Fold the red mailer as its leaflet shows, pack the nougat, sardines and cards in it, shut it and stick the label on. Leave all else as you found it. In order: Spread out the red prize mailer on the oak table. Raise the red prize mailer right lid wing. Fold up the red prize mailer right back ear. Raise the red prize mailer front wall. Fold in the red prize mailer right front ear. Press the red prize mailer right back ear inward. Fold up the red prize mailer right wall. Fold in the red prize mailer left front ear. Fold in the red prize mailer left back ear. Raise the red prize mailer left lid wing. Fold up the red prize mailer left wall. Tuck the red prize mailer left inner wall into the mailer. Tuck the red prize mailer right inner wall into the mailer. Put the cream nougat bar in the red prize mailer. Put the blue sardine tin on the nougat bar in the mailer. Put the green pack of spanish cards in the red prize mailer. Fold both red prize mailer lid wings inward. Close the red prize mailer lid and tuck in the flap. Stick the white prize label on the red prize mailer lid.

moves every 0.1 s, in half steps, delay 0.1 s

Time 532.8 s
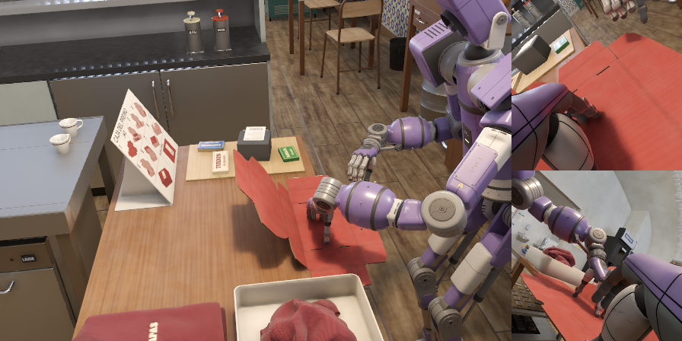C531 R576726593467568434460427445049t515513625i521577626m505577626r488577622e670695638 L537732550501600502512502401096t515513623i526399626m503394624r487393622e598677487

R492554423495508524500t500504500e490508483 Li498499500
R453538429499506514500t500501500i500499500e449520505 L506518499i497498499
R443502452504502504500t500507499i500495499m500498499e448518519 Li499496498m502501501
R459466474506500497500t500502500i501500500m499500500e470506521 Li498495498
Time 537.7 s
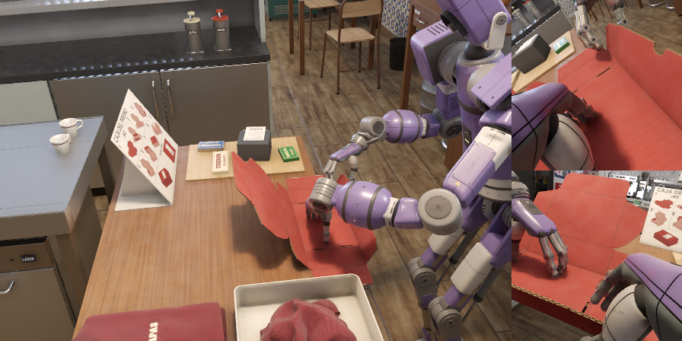C531 R558724597489587452404479483042t514519624i521575626m504575626r488576622e657697647 L537732550502600502512502401096t515512623i521395624m504394625r487393622e598677488

R472512533482492480500
R455502527482492480500
R445488506489496487500
R444478478495498493500
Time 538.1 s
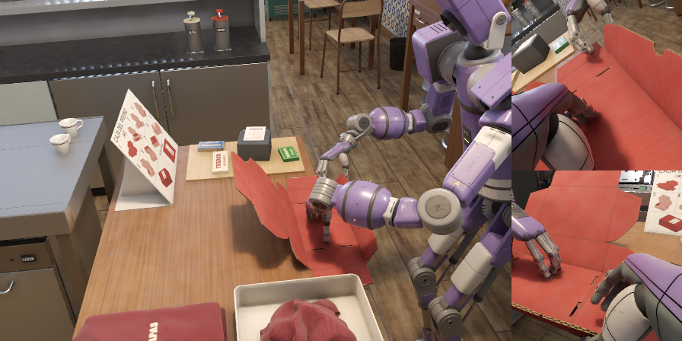C531 R551724601502582442403488480043t515518624i521575626m504575626r488576622e644696654 L537732550502600502511502401096t515512623i521395624m504394625r487393622e598677488

R448478458 Lm500506503
R464484438504500502500
R482492426512500505500t502502501
R504504426517500506500t503502501 Lm500505502
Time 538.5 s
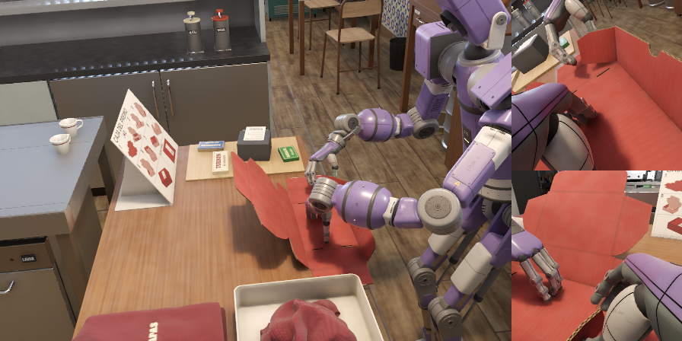C531 R543721590502583445403488479043t513517624i521575626m504575626r488576622e634699647 L537731550502600502511502401096t515512623i521395624m504394625r487393622e598677488

R515514431519502506500t503502500
R524518444516502504500t503502500
R523516468508500501500
R505508525502498498500t502499500
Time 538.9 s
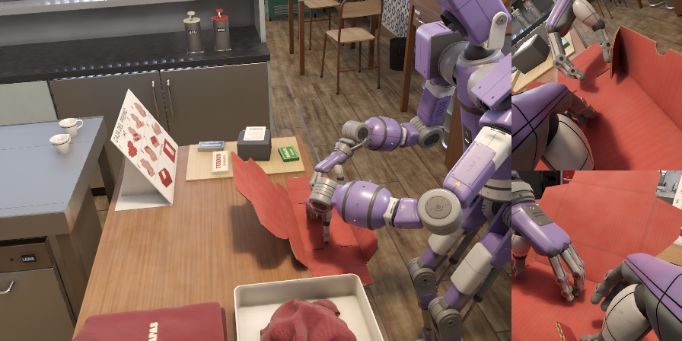C531 R547724579499589454403488478040t516520625i521575626m504575626r488576622e636702639 L537732550502600502511502401096t515512623i521395624m504394625r487393622e598677488

R483496581497496494500e488482557 Lm500505502
R466488609497496492500
R463488603499496490500t499499500
R453490588509496493500t498499500 Lm500504502
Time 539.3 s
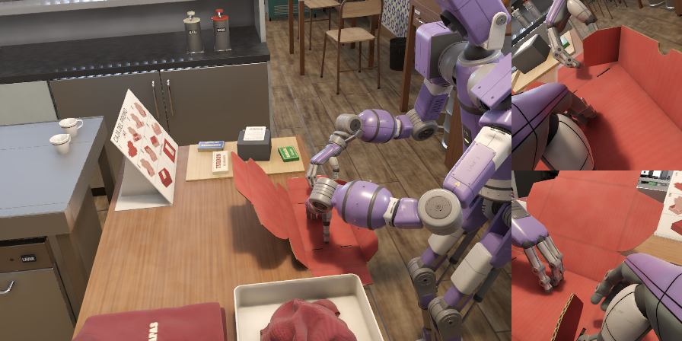C531 R542722598505588453403493476041t517519625i521575626m504575626r488576622e632697652 L537732550502600502511502401096t515512623i521395624m504394625r487393622e598677488

R442494572519496494500
R432500553529496495500
R424504538534496498500
R411512521532496497500
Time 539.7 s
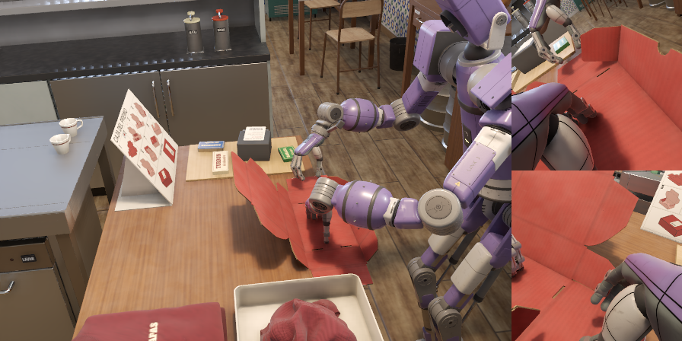C531 R529722610510595469404501472042t515519625i521575626m504575626r488576622e616692656 L537731550502600502511502401096t515512623i521395624m504394626r487393622e598677488

R407518508526496497500 Lm500504501
R412522493514498497500
R423522482502500496500
R457516471485500494500
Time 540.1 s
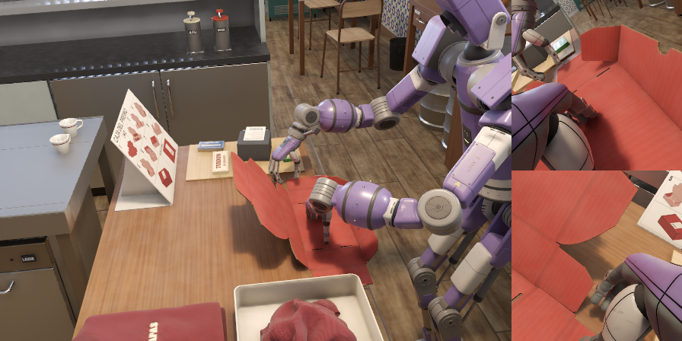C531 R511726610513597481405507471042t515519625i521575626m504575626r488576622e598687648 L537732550502600502511502401096t515512623i521395624m504394625r487393622e598677488

R489506467471500493500
R515496467465500490500
R531484471465500490500 Lm500504502
R545474473473504493500
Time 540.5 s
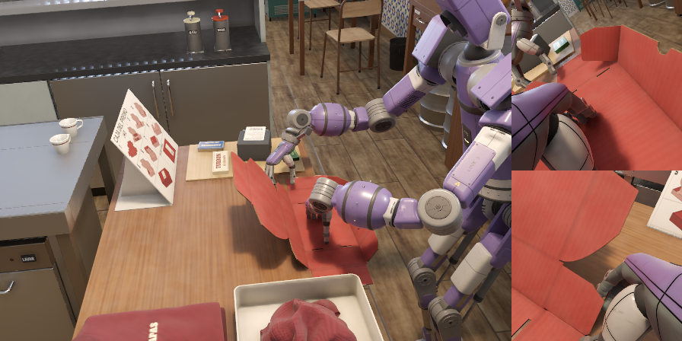C531 R513725603520589459405507469042t515519625i521576626m504575626r488576622e598689646 L537732550502600502511502401096t515512623i521395624m504394625r487393622e598677488

R552470469482506496500
R551474453500512498500i500499500 Lm500504503
R543482436514518501500e535526476
R532494425524522504500
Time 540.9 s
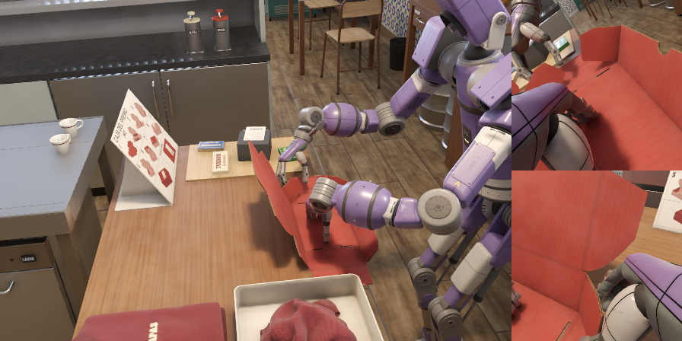C531 R523720594516588456403506477041t515518625i521575625m504575626r488576622e607694645 L537731550502600502512502401096t515512623i521395624m504394626r487393622e598677488

R518506425528524503500
R505514434524524503500
R494518443520522502500 Lm500503501
R489520455516516502500
